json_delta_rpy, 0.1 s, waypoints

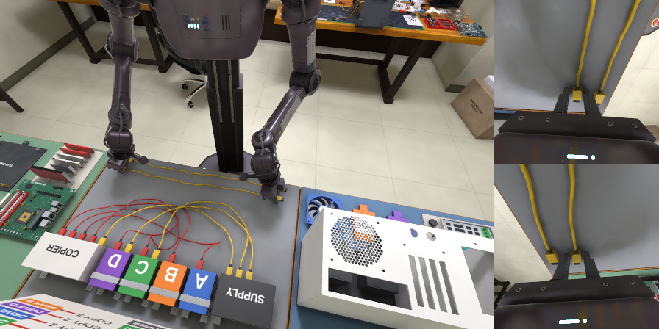R 260 -404 768, -8 -38 -92, 98 -20 0, 26. L 386 213 767, 6 28 -96, -98 22 1, 26. Base. Camera 782 101 1540, -58 0 -82, -1 100 1

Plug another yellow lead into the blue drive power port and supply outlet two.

{"right": {"position": {"x": -0.4, "y": -0.1, "z": -0.2}, "rotation": {"roll": 0.1, "pitch": -0.1, "yaw": 0.2}, "grip": 0.01}, "left": {"position": {"x": -0.1, "y": 0.9, "z": 1.1}, "rotation": {"roll": -0.1, "pitch": -0.2, "yaw": 0.8}, "grip": 0.00}, "base": {"forward": -0.5, "left": 0.1, "turn_left": 0.0}}
